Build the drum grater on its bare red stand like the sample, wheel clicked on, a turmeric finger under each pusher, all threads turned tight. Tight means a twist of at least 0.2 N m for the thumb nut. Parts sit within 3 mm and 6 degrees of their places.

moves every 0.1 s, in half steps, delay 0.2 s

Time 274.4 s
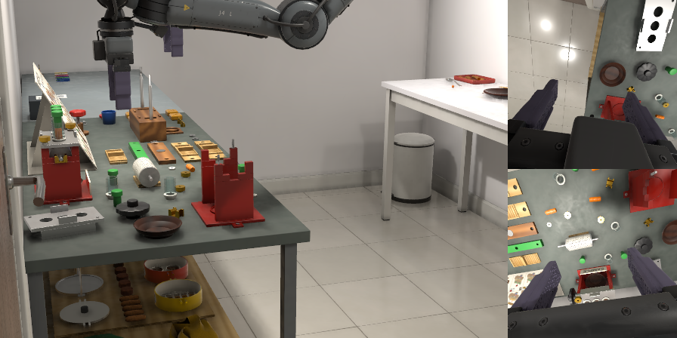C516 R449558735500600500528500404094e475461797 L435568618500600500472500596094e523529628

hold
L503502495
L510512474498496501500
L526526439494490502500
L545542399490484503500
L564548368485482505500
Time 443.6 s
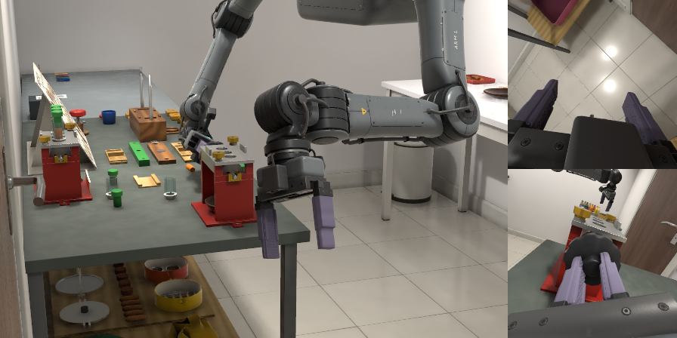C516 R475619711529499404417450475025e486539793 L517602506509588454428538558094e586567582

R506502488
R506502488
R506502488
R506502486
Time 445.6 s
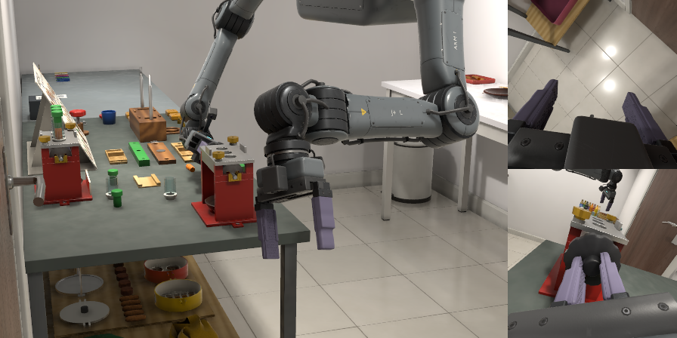C516 R476619709529500404417450475025e487540793 L516602507509588454428537558094e586567582

R502504502
R500504506
R498504510
hold
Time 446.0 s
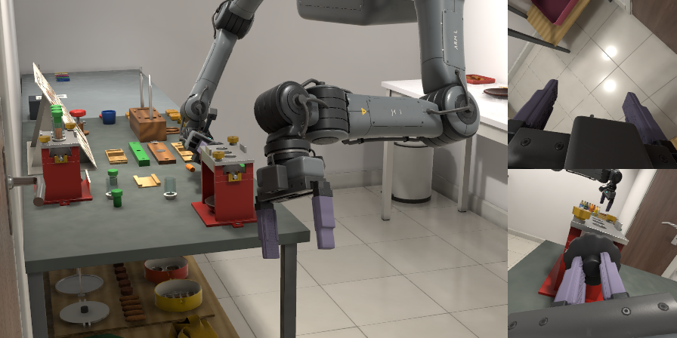C516 R476619709529499404417450476025e487540793 L517602506509588454428538558094e586567582

hold
hold
R502502498
R504504492504500500512
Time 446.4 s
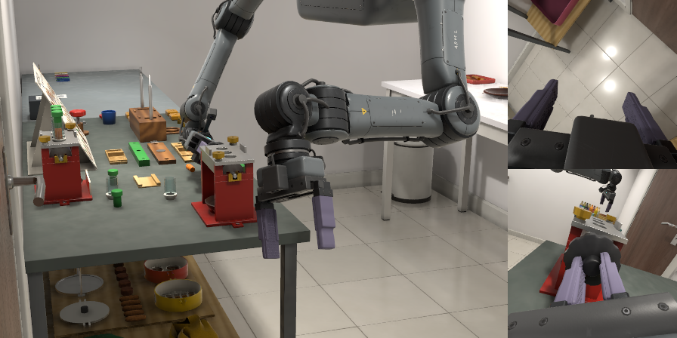C516 R476619710529499404417450476025e487540793 L517602506509588454428538558094e586567582

hold
hold
R502504498
hold
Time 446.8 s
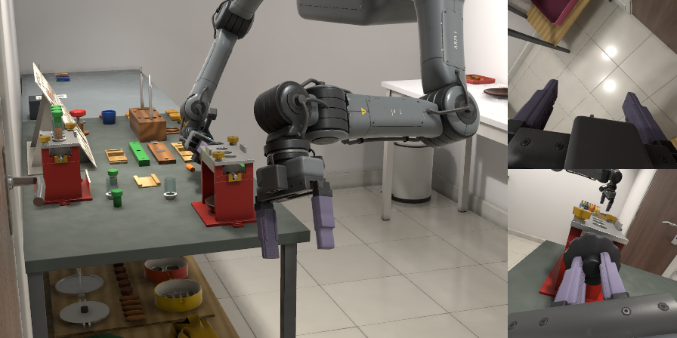C516 R476619709529499404417450475025e487540793 L516602506509588454428538558094e586567582

hold
R500500498500500502500
hold
hold
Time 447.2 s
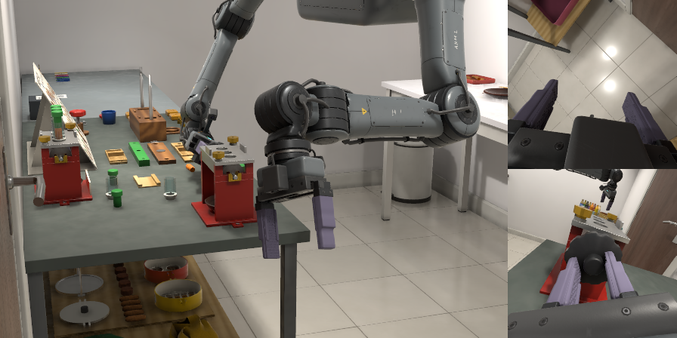C516 R476619709529500404417450475036e487540793 L517602506509588454428538558094e586567582

R500500500500500500464
hold
hold
hold
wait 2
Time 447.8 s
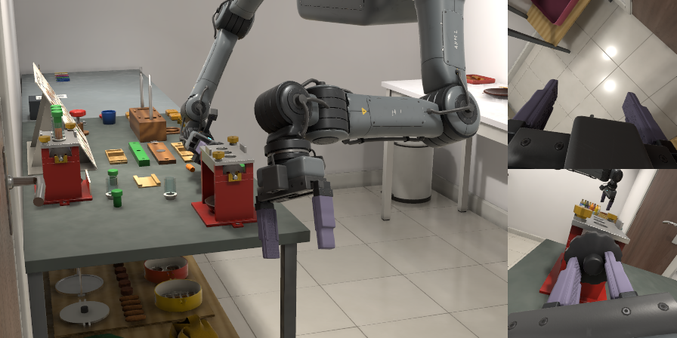C516 R476619709529500404417450475028e487540793 L517602506509588454428538558094e586567582

R500500500
R498498502
R498498502500500500512
hold
hold
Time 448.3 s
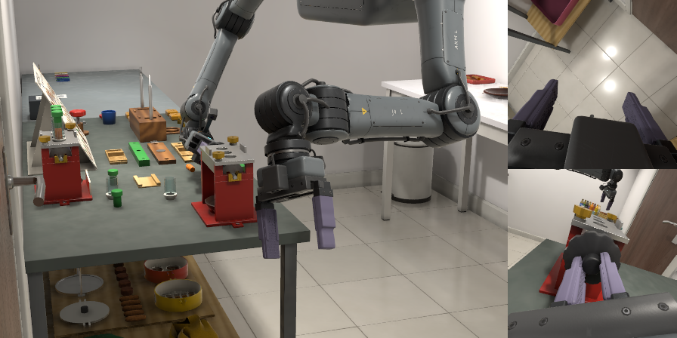C516 R476619709529500404417450475025e487540793 L517602506509588454428538558094e586567582

hold
hold
hold
hold
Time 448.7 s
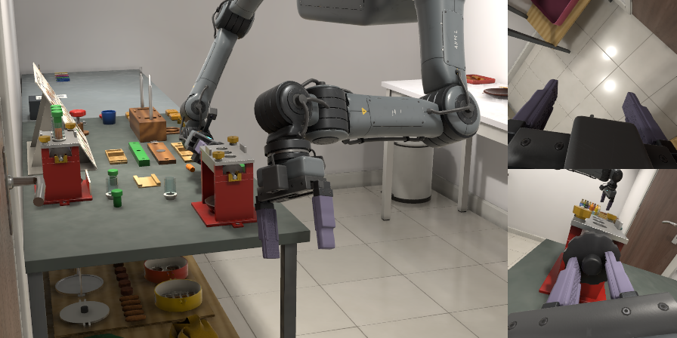C516 R476619709529500404417450475037e487540793 L517602506509588454428538558094e586567582

hold
R498500504
R495500518
R491500532
R489500536
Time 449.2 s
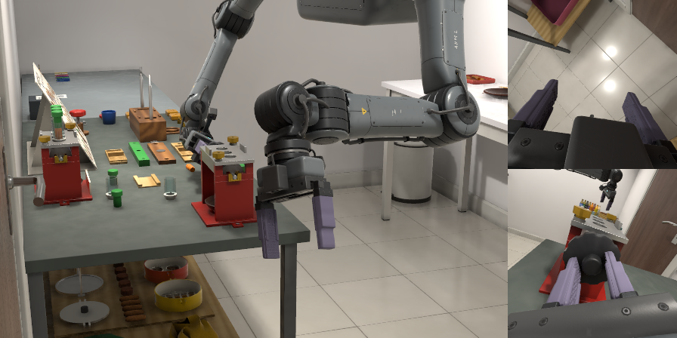C516 R476619709529500404417450475037e487540793 L517602506509588454428538558094e586567582

R489500532
R495500518
R498500506
hold
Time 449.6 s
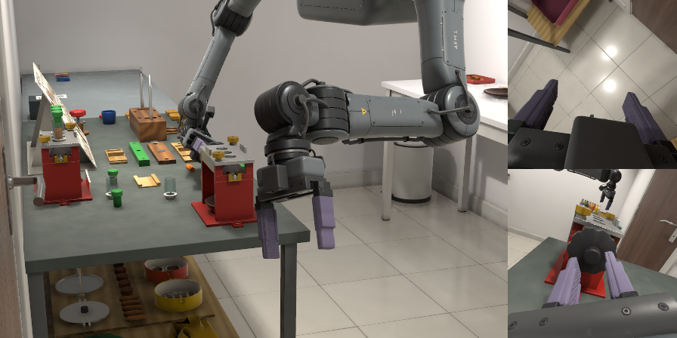C516 R473619716529500404417450475037e486538794 L517602506509588454428538558094e586567582

R500500500
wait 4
R500500502
hold
hold
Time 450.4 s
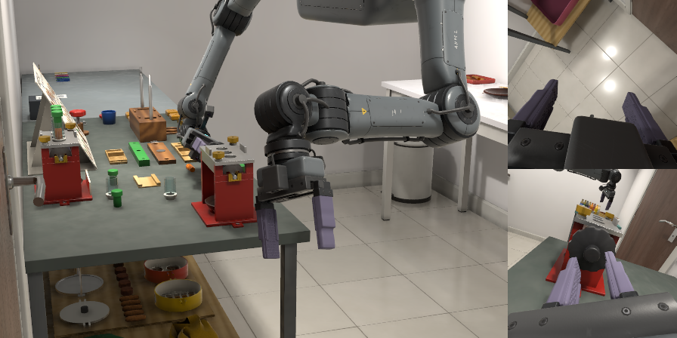C516 R473619717529500404417450475037e485538794 L517602506509588454428538558094e586567582

hold
R500498500 L500496500
R500488500e500486500 L500488500e500488500
R500474500e500472500 L500474500e500472500
R500462500e500462500 L500462500e500462500
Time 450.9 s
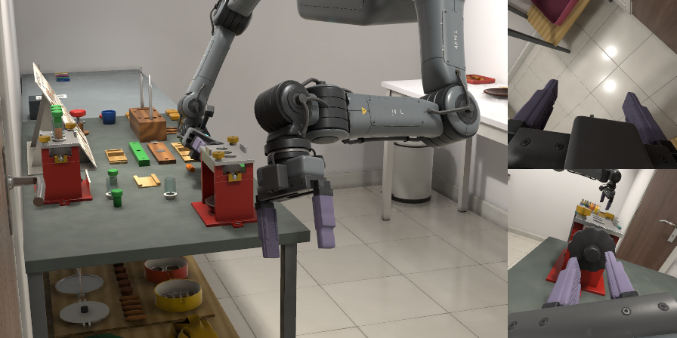C516 R473618718529500404417450475037e485536794 L517601506509588454428538558094e586566582

R500452498e504454504 L500452500e500460500
R500452500e502454506 L500452500e498458500
R500454500e502456504 L500454500e498458500
R502458500e502458502 L500458500e500458500
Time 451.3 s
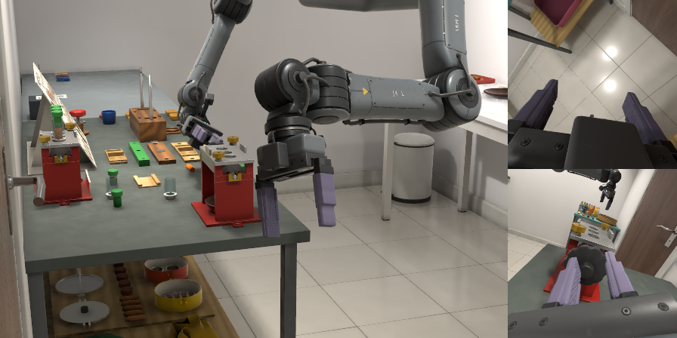C516 R473609717529500404417450475037e486530795 L517592506509588454428538558094e586560582

R502460500e500458500 L500458500e500458500
R498460500e500460498 L500460500e500458500
R498460500e500460498 L500462500e500458500
R500458500e500458500 L500460500e500458500
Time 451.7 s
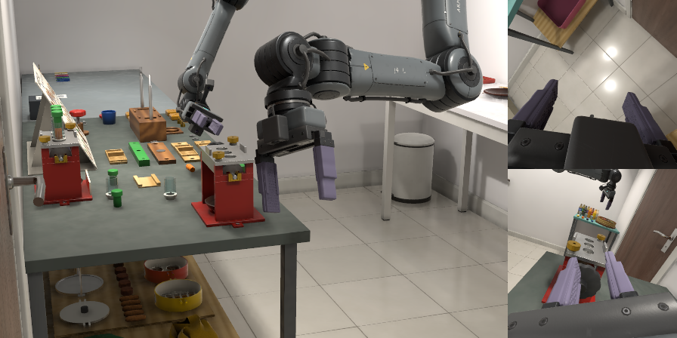C516 R473600718529500404417450475037e486520795 L517583506509588454428538558094e586551582

R502458500e500458500 L500460500e500458500
R500458500e500458500 L500456500e500458500
R500460500e500460500 L500458500e500458500
R500466500e500464496 L500466500e500460500
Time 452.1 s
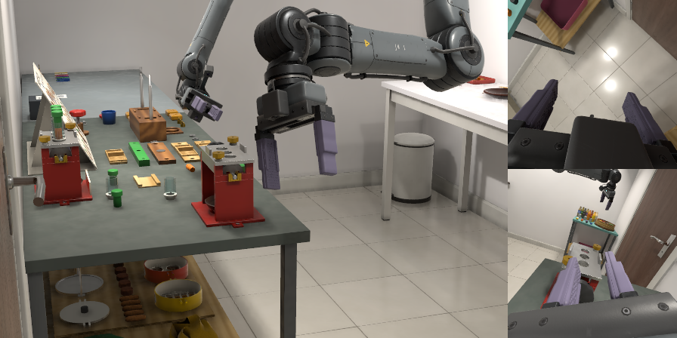C516 R473591718529500404417450475037e486511795 L517574506509588454428538558094e586542582

R500476500e498472492 L500478500e502464502
L500490500e502480500
R500498498
hold
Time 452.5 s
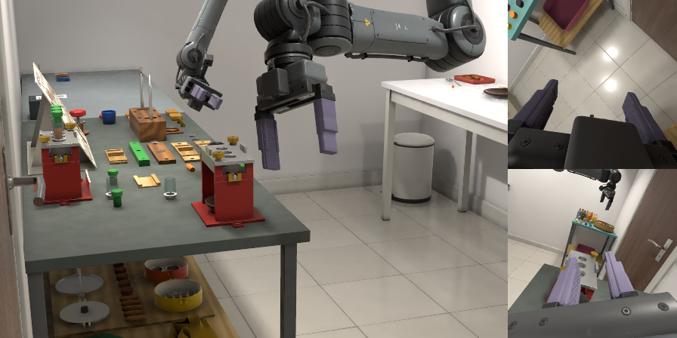C516 R473584718529500404417450475037e485503794 L517567506509588454428538558094e586533582

hold
hold
R502490502502490504496
R504484506502478510500
R500486512502470514500
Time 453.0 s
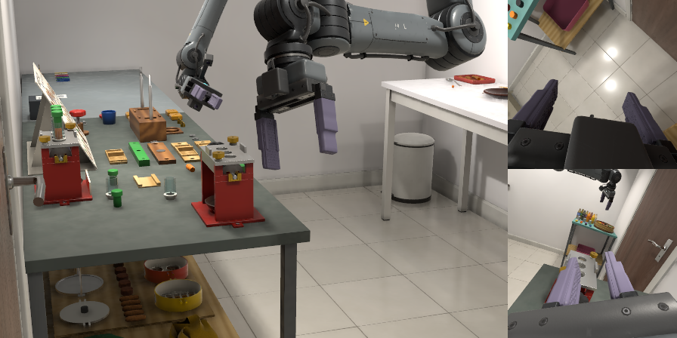C516 R473584717529500404417450475037e485503794 L517567506509588454428538558094e586532582

R502494516502468516500
R503498520504468516500e437480466
R503504520504466516500e439490454
R505508518504466516500e440496450
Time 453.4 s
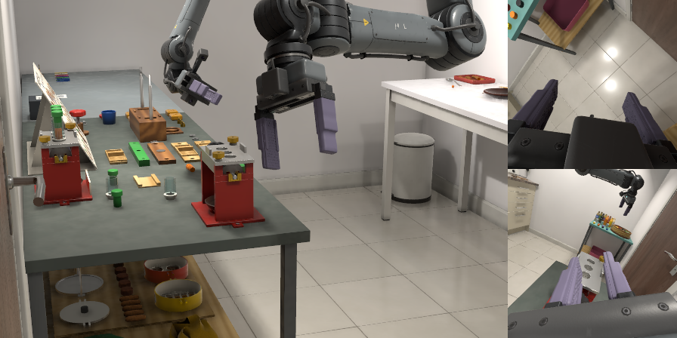C516 R474582719547505412429443459033e473497790 L517567506509588454428538558094e586532582

R505514516505462518500e440498440
R505518520505456520500e438498428
R501524524505452522500
R499530530507450522500
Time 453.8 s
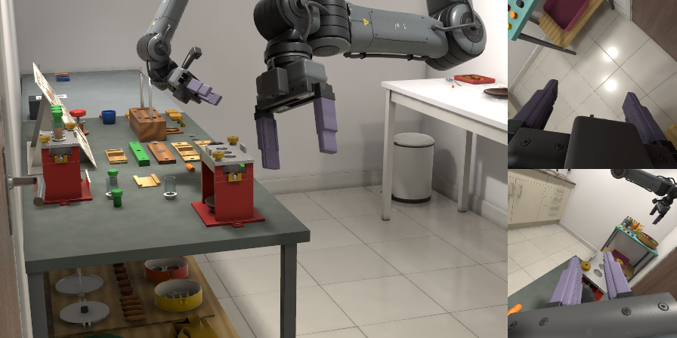C516 R475584725569517430453437439033e458495776 L517567506509588454428538558094e586532582

R497536536507450524500
R495542538507450524500
R495546540507448524500
R493546538507448524500
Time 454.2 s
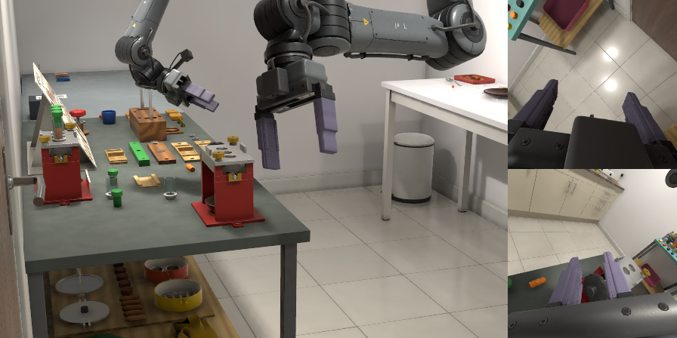C516 R474591732585533459489435425033e448494761 L517567506509588454428538558094e586532582

R491546540507450524500
R489546542507450524500
R489546540507450524500
R487546538505450524500e499512480
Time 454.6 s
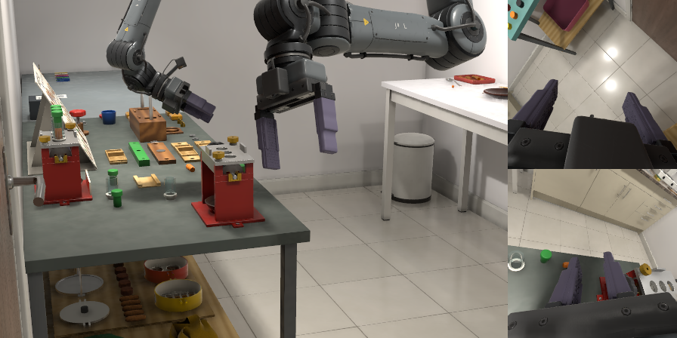C516 R473600740587548490525439425033e445495752 L517567506509588454428538558094e586532582

R485546540505450524500e504516486
R485544540507450524500e504512488
R483542537507450524500e504512490
R481542537507450524500e506514492
